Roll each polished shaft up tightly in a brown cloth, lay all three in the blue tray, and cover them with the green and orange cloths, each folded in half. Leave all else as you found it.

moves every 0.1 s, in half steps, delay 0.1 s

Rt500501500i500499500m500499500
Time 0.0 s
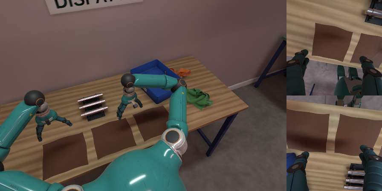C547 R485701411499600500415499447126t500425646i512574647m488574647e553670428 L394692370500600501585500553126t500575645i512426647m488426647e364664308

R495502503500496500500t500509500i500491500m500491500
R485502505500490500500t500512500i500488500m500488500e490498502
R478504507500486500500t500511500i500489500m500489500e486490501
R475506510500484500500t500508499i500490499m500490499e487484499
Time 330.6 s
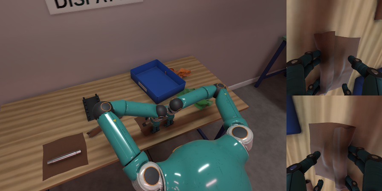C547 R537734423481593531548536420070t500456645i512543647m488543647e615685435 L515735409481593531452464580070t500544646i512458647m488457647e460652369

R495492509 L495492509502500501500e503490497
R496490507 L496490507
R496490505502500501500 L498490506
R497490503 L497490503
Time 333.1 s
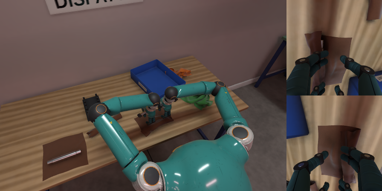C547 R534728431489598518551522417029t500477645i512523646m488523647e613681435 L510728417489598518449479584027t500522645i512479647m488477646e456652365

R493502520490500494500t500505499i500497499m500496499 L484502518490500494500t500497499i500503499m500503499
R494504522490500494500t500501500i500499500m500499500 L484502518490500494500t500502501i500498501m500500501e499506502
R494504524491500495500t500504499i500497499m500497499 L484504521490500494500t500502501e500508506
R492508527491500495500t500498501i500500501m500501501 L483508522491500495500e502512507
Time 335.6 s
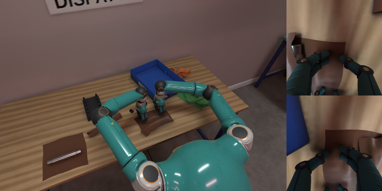C547 R531740443501600499552499415026t500478646i512521647m488521647e604687434 L501741427500600499448501585026t500522645i512479647m488479647e456664370

R500508500498500499500 L500506500
Rm500501500
Rt500499500
hold
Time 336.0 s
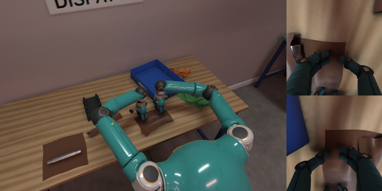C547 R531740443501600499552499415026t500478645i512521647m488521647e604687434 L501741427501600499448501585025t500522645i512479647m488479647e456665370

Rt500504500i500495500m500496500 Lt500497500i500504500m500505500
Rm500495500 L501504498t500496500i500505500
R501506498i500495500 Lt500496500i500505500m500505500
R503506497t500504500i500495500m500495500 L501504498t500496501i500505500m500506500
R503506497t500504500i500495500m500495500 L501504498t500496501i500505500m500506500
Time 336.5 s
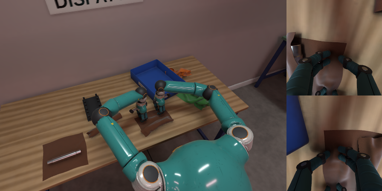C547 R531740443501600499552499415018t500482645i512517647m488516647e604688434 L502741427501600499448501585018t500518645i512483647m488483647e456665370

Ri500495500m500495500 L501504496t500496501i500506500m500506500
R501506498t500504501i500495500m500495500 Lt500495500i500506500m500506500
R503506497i500495500m500495500 L500506497t500494500i500506500m500506500
Rt500504500i500495500m500495500 L501506498t500495500i500506500m500506500
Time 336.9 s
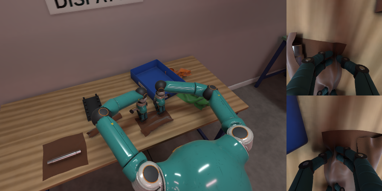C547 R531740442501600499552499415007t500487645i512510647m488511647e604688434 L502741426501600499448501585005t500512646i512490647m488490647e456665370

R503508497t500505500i500495500m500495500 L501506498t500495500i500506499m500506499
Rt500505500i500495500m500495500 L500506497t500495500i500506499m500507499
Rt500504500i500495500m500495500 Lt500495500i500506499m500506499
R501508498t500504500i500495500m500495500 L500506497t500495500i500505500m500505500
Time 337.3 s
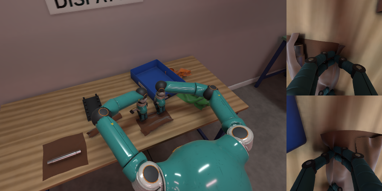C547 R531740442501600499552498415000t500492645i512505647m488506647e605688434 L502741426501600499448501585000t500507646i512495647m488496647e456664370

Rt500504500i500495500m500494500 Lt500498499i500502499m500502499
R503508500t500501499i500499499m500498499 L500506497t500494497i500505498m500506497
R503508500t500505498i500495498m500495498 Lt500490495i500508496m500509496
R503508497t500509496i500493497m500493497 L500506497i500507497
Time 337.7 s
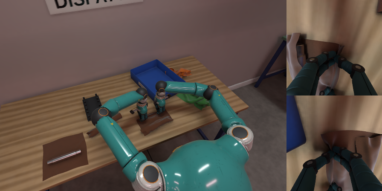C547 R531740441500600499552499415000t500492646i512504647m488505647e605688434 L502741426501600499448501585000t500506646i512496647m488496647e456664370

Rt500510496i500492497m500492497
R503508500
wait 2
R503506500 L500502497
R503502500 L500500497
R504498498 L501494498
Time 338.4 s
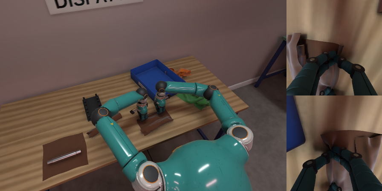C547 R532740441500600499552499415000t500492646i512503647m488504647e605688435 L503741425501600499448501585000t500506646i512497646m488497647e456664370

R504492495 L503488497
R504484495502502501500 L501484496502500501500
R503482497e507482501 L502482494m500506497
R503484497502500501500 L502482494t500495498
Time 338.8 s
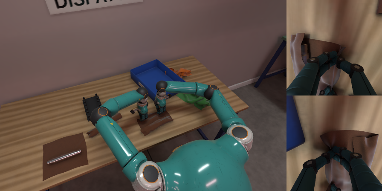C547 R532738440500600499552499414000t500492646i512504647m488504647e606686435 L503738424500600499448501585000t500502644i512499646m488499646e455662369

R501488496 L503486497
R501492496 L503492497502500501500
R501492498 L501494498
L500496500
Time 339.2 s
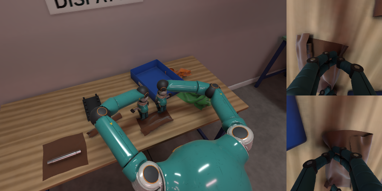C547 R533735440500600500552500414000t500492646i512504647m488504647e607684435 L504736424500600500448500585000t500502644i512498646m488499646e455661368

Lt500503501i500498501m500497500
Li500497501m500496500
Lt500503501
Lt500502500
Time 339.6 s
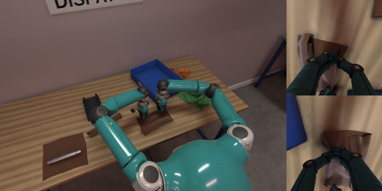C547 R533735440500600500552500414000t500492646i512504647m488504647e607684435 L503735424500600500448500585000t500503644i512497647m488497646e455661368

Li500499500m500499500
Lt500501500
Li500500499m500501500
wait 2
L500500500500502500500t500501500m500499500
L500500500500504500500t500505501i500496501m500495500
L499500502500504500500t500514502i500487502m500486501
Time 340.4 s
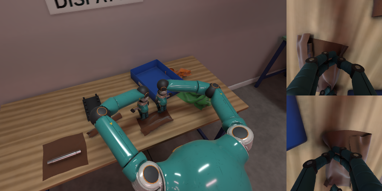C547 R533735440500600500552500414000t500492646i512504647m488504647e607684435 L503735424500600500449500586000t500503643i512496646m488497646e455661368

L499502504500506500500t500522501i500480501m500480501
L499502504500508500500t500519501i500482501m500482501
L500500503500508500500t500511500m500489500
L497500503500508500500i500495500
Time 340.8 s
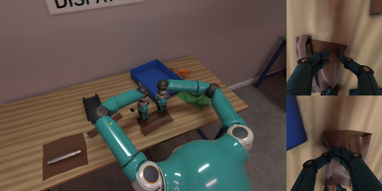C547 R533735440500600500552500414000t500492646i512504647m488504647e607684435 L503735424500600500454500589030t500524645i512477647m488477647e455661369

L497500503500508500500m500499500
L499502504500508500500
L499502504500510500500t500499500
L498502506500510500500i500501500m500501500
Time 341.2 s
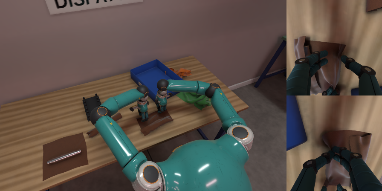C547 R533735440500600500552500414000t500492646i512504647m488504647e607684435 L503736425500600500460500592032t500525645i512476647m488476647e456662369

L496502505500508500500
L497508503500506500500
L497514503
L497518503498500499500
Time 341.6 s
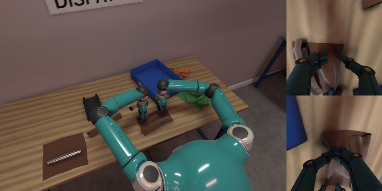C547 R533735440500600500552500414000t500492646i512504647m488504647e607684435 L502737426500600500464500593030t500524645i512477647m488477647e456662369

L499518502
L500516500498500499500
L500514500
L500512500
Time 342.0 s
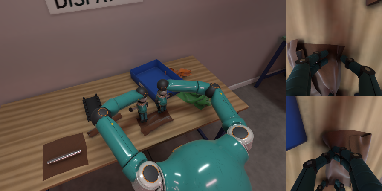C547 R533735440500600500552500414000t500492646i512504647m488504647e607684435 L502741426501600499464501593030t500524645i512477647m488477647e456665370

L500510500498500499500
hold
hold
L501504498t500497501i500505500m500505500
L503504497t500496501i500506500m500506500
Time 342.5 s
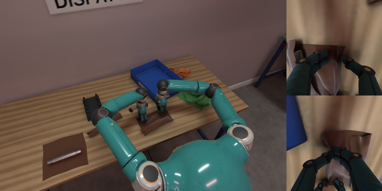C547 R533735440500600500552500414000t500492646i512504647m488504647e607684435 L502741426501600498464502593030t500524645i512477647m488477647e456666370

L502504494m500506500
Lt500494500i500506500m500506500
L501506493t500494500i500506500m500506500
L501506493t500493500i500506500m500506500
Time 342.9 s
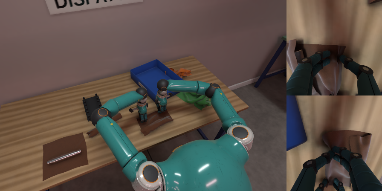C547 R533735440500600499552500414000t500492646i512504647m488504647e607684435 L502741426501600499464501593020t500521646i512484647m488484647e455665370

L502506491t500494500i500506500m500506500
L502506491497500500500t500493499i500506499m500506499
Lt500493499i500506499m500506499
L501506493t500494500i500506500m500506500
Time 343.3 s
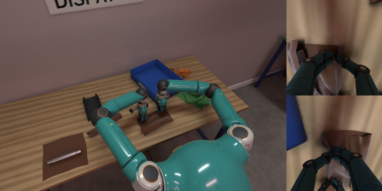C547 R533735440500600499552500414000t500492646i512504647m488504647e607684435 L503741425501600499464501593006t500515646i512491647m488491647e455665370

L502504491t500495500m500505500e501492498
Lt500495500i500505500m500505500e501492498
L502506494t500494500i500506500m500505500
L502506494t500494500
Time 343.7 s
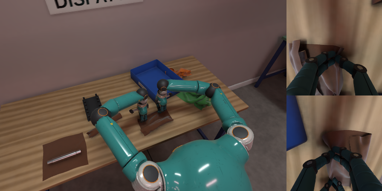C547 R533735440500600500552500414000t500492646i512504647m488504647e607684435 L503741424501600499464502593000t500510646i512495647m488496647e455664369

L502506494t500494499
L501508493t500494497i500505498m500504498
L501508493t500490496i500508497m500508497
Lt500488495i500509496m500509496
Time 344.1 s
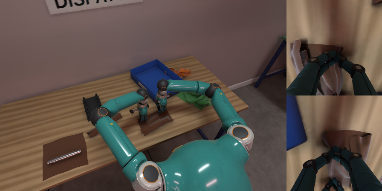C547 R533735440500600499552500414000t500492646i512504647m488504647e607684435 L503741424501600499464501593000t500509647i512497648m488497648e455664369

Li500509496
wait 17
R501496498 L501502496
R501494498 L501498496499498502500
R500490497 L500490497
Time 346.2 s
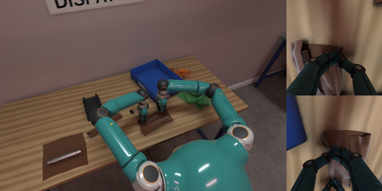C547 R533734439500600499552500414000t500492646i512504647m488504647e607684435 L504741423500600498463502593000t500509647i512497648m488498648e455664369

R501488496 L500484497502498501500
R504488495 L500480497503498500500
R504490495 L500482497503496500500
R504488493 L501480496500496500500
